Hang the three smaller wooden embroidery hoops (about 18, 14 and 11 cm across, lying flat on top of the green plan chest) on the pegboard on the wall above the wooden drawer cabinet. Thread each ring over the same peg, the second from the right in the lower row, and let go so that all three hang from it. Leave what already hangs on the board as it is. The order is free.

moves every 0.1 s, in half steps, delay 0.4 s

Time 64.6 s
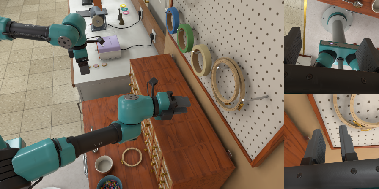C548 R535648369597517519518402496026 L431661437500600499533499406094

R422574510503514538500
R424574510505514536500
R428574510505514536500
R430578511505514536500
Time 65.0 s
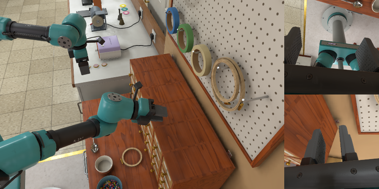C548 R516663369591540511541409489026 L431661437500600499533499406094

R436580513503512536500
R442582513503512536500
R448584517505514536500
R456586519505514536500
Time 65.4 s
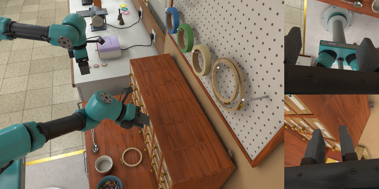C548 R500679371578562504562424481026 L431661437500600499533499406094

R462590521503512536500
R466592521503512536500
R470596521505514536500
R474596523505514534500
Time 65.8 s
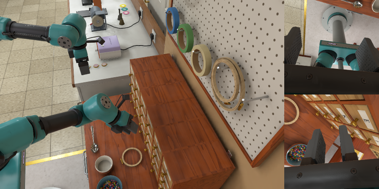C548 R488697374559580499577443471026 L431661437500600499533499406094

R477600525505512534500
R478600522505512534500
R480604522505512534500
R482602520505510530500
